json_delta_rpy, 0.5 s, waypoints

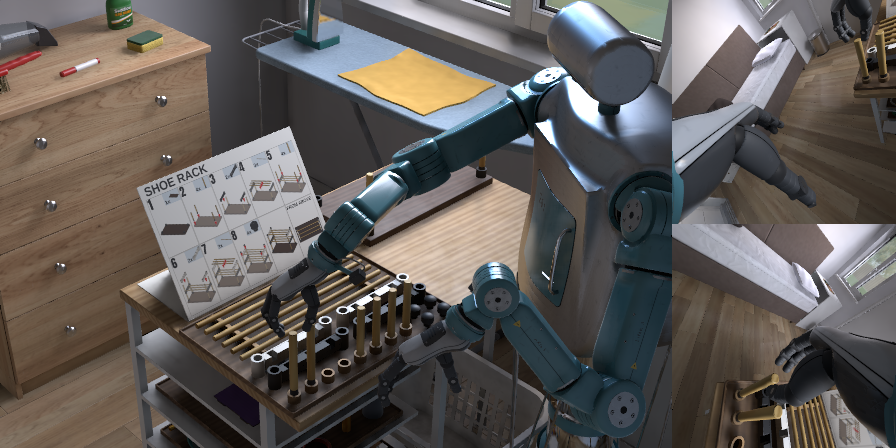R 612 37 182, 0 0 -100, 100 -2 0, 31, tips 15 24 125, 24 70 126, 6 70 125. L 443 311 234, 0 0 -100, -100 0 0, 96, tips 15 12 123, 21 -106 124, 4 -106 125. Base. Camera 811 1601 1362, -15 -84 -52, -98 17 0

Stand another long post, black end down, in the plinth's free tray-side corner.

{"right": {"position": {"x": -0.2, "y": 0.1, "z": -23.8}, "rotation": {"roll": 0.0, "pitch": 0.0, "yaw": 0.5}, "grip": 0.14, "thumb": {"thumb_x": 0.1, "thumb_y": 10.1, "thumb_z": 0.0}, "index": {"index_x": 0.0, "index_y": -11.3, "index_z": 0.1}, "middle": {"middle_x": 0.0, "middle_y": -7.3, "middle_z": 1.0}}, "left": {"position": {"x": 0.0, "y": 0.0, "z": -0.3}}, "base": {"forward": 0.1, "left": 0.1, "turn_left": 0.0}}
